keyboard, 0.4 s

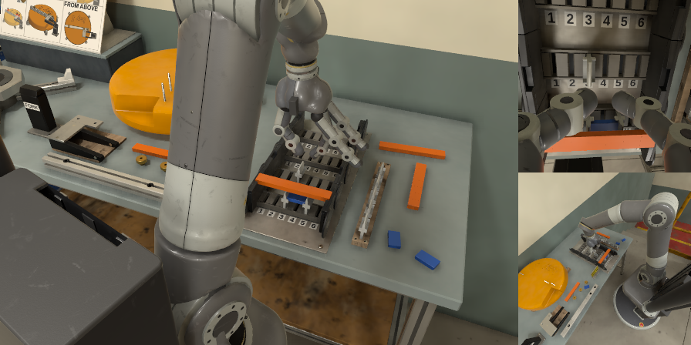R 102 559 775, 11 99 -2, 92 -11 -38, 13, tips 0 -19 176, 30 116 165, 0 17 178, -30 116 165. Base. Camera 672, 0 63 78, 100 0 0

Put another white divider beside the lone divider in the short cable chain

> d45 r3 s80 i6 l6 z3 thumb 0 -2 0 index 0 3 -2 middle 0 1 -1 ring 0 3 -2
